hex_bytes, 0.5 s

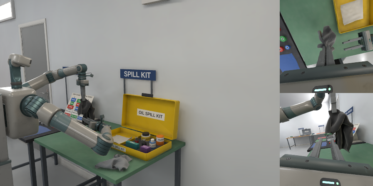R -435 493 1776, -71 -13 69, 64 28 72, 33. L -476 355 1899, 0 100 0, 67 0 -75, 3. Base. Camera 697, 0 16 99, 100 1 0

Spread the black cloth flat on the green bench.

7FF80086388589E861BD280880E7D78047FE8FDF96800800800
